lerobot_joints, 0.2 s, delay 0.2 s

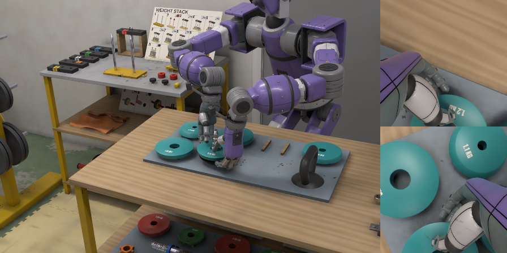R joints 113 12 -87 87 -108 84 22, 561 76 56, 50 54 -68, -34 -60 -72, 28, tips 15 24 124, 21 69 125, 4 66 124, -12 67 120. L joints 117 43 -90 75 95 -77 107, 605 177 57, -9 -73 -68, -23 -65 73, 29, tips 15 -24 125, 21 -69 125, 4 -68 124, -13 -68 121. Torso joints 363. Base. Camera 1576 1154 831, -60 -68 -43, -74 68 -4
{"right_j1.pos": 113.0, "right_j2.pos": 12.0, "right_j3.pos": -87.2, "right_j4.pos": 87.4, "right_j5.pos": -107.7, "right_j6.pos": 84.0, "right_j7.pos": 21.8, "right_grip.pos": 29, "right_thumb_x.pos": 15.0, "right_thumb_y.pos": 24.3, "right_thumb_z.pos": 124.5, "right_index_x.pos": 21.1, "right_index_y.pos": 69.1, "right_index_z.pos": 125.3, "right_middle_x.pos": 4.4, "right_middle_y.pos": 66.1, "right_middle_z.pos": 123.9, "right_ring_x.pos": -11.9, "right_ring_y.pos": 67.0, "right_ring_z.pos": 120.5, "left_j1.pos": 116.6, "left_j2.pos": 42.8, "left_j3.pos": -90.4, "left_j4.pos": 74.9, "left_j5.pos": 95.3, "left_j6.pos": -76.6, "left_j7.pos": 107.3, "left_grip.pos": 30, "left_thumb_x.pos": 14.6, "left_thumb_y.pos": -24.2, "left_thumb_z.pos": 124.5, "left_index_x.pos": 21.0, "left_index_y.pos": -68.7, "left_index_z.pos": 124.9, "left_middle_x.pos": 3.9, "left_middle_y.pos": -67.5, "left_middle_z.pos": 124.0, "left_ring_x.pos": -12.5, "left_ring_y.pos": -68.1, "left_ring_z.pos": 120.8, "t1.pos": 363.0, "forward.pos": 0.0, "left.pos": 0.0, "turn_left.pos": 0.0}

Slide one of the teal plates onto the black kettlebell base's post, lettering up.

{"right_j1.pos": 112.8, "right_j2.pos": 11.7, "right_j3.pos": -86.9, "right_j4.pos": 87.2, "right_j5.pos": -108.1, "right_j6.pos": 83.2, "right_j7.pos": 22.3, "right_grip.pos": 36, "right_thumb_x.pos": 15.0, "right_thumb_y.pos": 18.4, "right_thumb_z.pos": 124.5, "right_index_x.pos": 21.1, "right_index_y.pos": 75.1, "right_index_z.pos": 125.3, "right_middle_x.pos": 3.9, "right_middle_y.pos": 69.0, "right_middle_z.pos": 123.9, "right_ring_x.pos": -12.3, "right_ring_y.pos": 67.8, "right_ring_z.pos": 120.5, "left_j1.pos": 116.3, "left_j2.pos": 42.5, "left_j3.pos": -90.1, "left_j4.pos": 75.0, "left_j5.pos": 96.0, "left_j6.pos": -76.4, "left_j7.pos": 107.8, "left_grip.pos": 36, "left_thumb_x.pos": 14.6, "left_thumb_y.pos": -18.2, "left_thumb_z.pos": 124.5, "left_index_x.pos": 21.0, "left_index_y.pos": -75.7, "left_index_z.pos": 125.9, "left_middle_x.pos": 3.9, "left_middle_y.pos": -67.3, "left_middle_z.pos": 123.0, "left_ring_x.pos": -11.5, "left_ring_y.pos": -68.9, "left_ring_z.pos": 120.8, "t1.pos": 362.9, "forward.pos": 0.0, "left.pos": 0.0, "turn_left.pos": 0.0}
